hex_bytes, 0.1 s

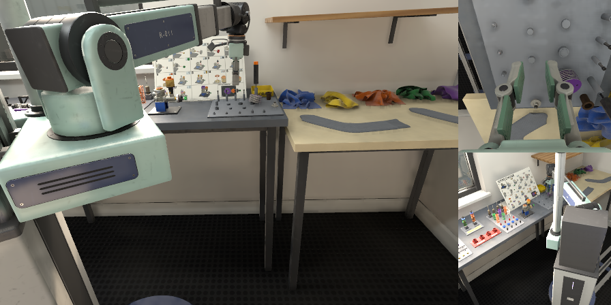R 16 193 1035, -6 100 1, 4 0 100, 26. Base. Camera 1161, -2 44 90, 100 5 0

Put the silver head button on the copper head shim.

6C380184E8097D5802BA1800800800
